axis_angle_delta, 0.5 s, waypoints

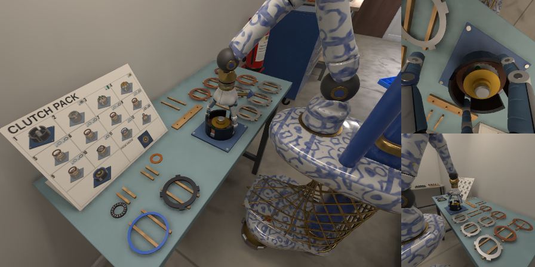R 390 179 60, 1 -8 -100, -1 100 -8, 139, tips 0 -91 142, 64 30 150, -63 31 150. Base. Camera 82 780 604, 42 -59 -69, -81 -58 0

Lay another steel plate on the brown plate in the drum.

position: -0.7 -2.7 5.7; rotation: -0.04 0.04 -1.00 6.2; gripper: 14.2; thumb: 0.0 0.3 0.1; index: 1.2 1.4 -0.7; middle: -1.3 1.3 -0.7
base: 0.0 0.0 0.0
